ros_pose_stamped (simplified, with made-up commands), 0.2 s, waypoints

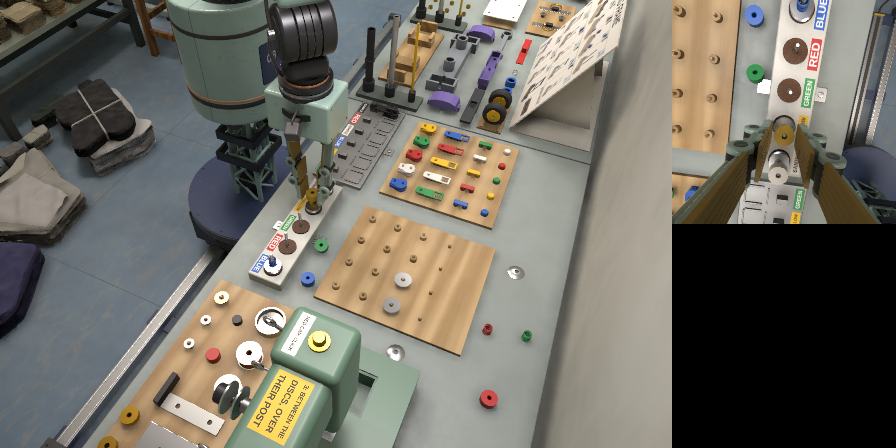R 474 -438 863, 0 0 -100, -100 0 0, 32. Base. Camera 817 -1062 1590, -27 59 -76, 91 42 0
pose: {position: {x: 0.4738, y: -0.4384, z: 0.8625}, orientation: {x: -0.708, y: 0.706, z: -0.001, w: 0.002}}
gripper: {position: 0.0320}
base: {forward: 0.0000, left: 0.0000, turn_left: 0.000}

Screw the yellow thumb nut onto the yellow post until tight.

pose: {position: {x: 0.4737, y: -0.4384, z: 0.8624}, orientation: {x: -0.820, y: 0.573, z: -0.001, w: 0.002}}
